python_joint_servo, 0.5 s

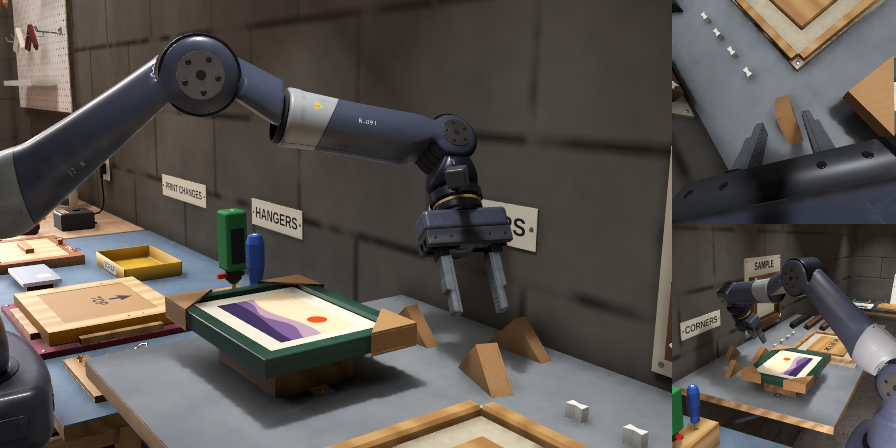R joints 21 64 37 -35 82 -81, 612 -344 1061, -21 -54 -82, -92 40 -3, 48. Torso joints 592. Base. Camera -21 -954 1323, 56 81 -19, 82 -57 0
arm.servo_j([0.360, 1.110, 0.645, -0.619, 1.426, -1.408])
arm.gripper.move(0.048)
torso.move(0.592)
base.move(0.000, 0.000, 0.000)

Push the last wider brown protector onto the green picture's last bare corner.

arm.servo_j([0.364, 1.132, 0.668, -0.643, 1.379, -1.438])
arm.gripper.move(0.047)
